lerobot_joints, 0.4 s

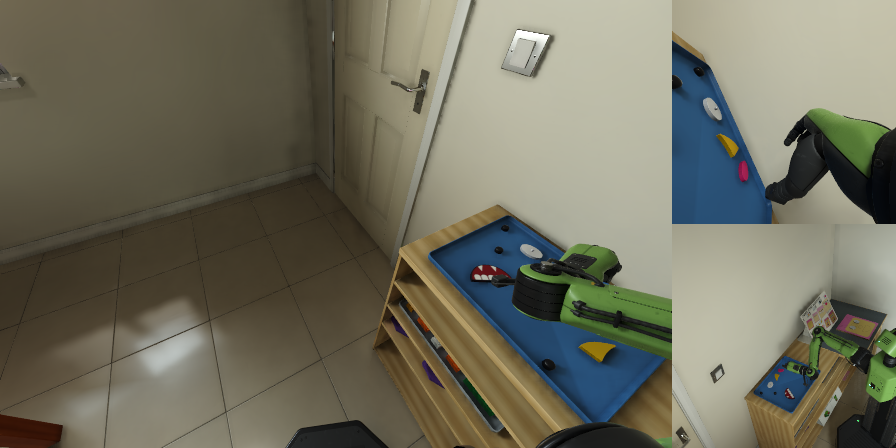R joints -30 87 130 -110 86, 343 -547 109, -13 -73 -67, 61 -59 52, 44, tips 15 7 125, 15 87 125, 6 44 75, -10 40 65. Torso joints 594. Base. Head -7 46. Camera 130 -10 550, 69 -8 -72, -12 -99 0
{"j1.pos": -30.4, "j2.pos": 86.6, "j3.pos": 130.2, "j4.pos": -110.5, "j5.pos": 85.5, "grip.pos": 45, "thumb_x.pos": 15.1, "thumb_y.pos": 6.6, "thumb_z.pos": 124.5, "index_x.pos": 15.0, "index_y.pos": 86.8, "index_z.pos": 125.4, "middle_x.pos": 6.4, "middle_y.pos": 43.5, "middle_z.pos": 74.6, "ring_x.pos": -10.4, "ring_y.pos": 40.2, "ring_z.pos": 65.4, "t1.pos": 593.6, "forward.pos": 0.0, "left.pos": 0.0, "turn_left.pos": 0.0, "pan.pos": -6.7, "tilt.pos": 45.8}

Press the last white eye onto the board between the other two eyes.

{"j1.pos": -30.8, "j2.pos": 90.8, "j3.pos": 123.8, "j4.pos": -91.8, "j5.pos": 82.1, "grip.pos": 46, "thumb_x.pos": 15.1, "thumb_y.pos": 6.8, "thumb_z.pos": 124.5, "index_x.pos": 15.0, "index_y.pos": 87.1, "index_z.pos": 125.5, "middle_x.pos": 5.6, "middle_y.pos": 43.5, "middle_z.pos": 74.1, "ring_x.pos": -10.4, "ring_y.pos": 40.2, "ring_z.pos": 65.5, "t1.pos": 593.6, "forward.pos": 0.0, "left.pos": 0.0, "turn_left.pos": 0.0, "pan.pos": -6.7, "tilt.pos": 45.8}
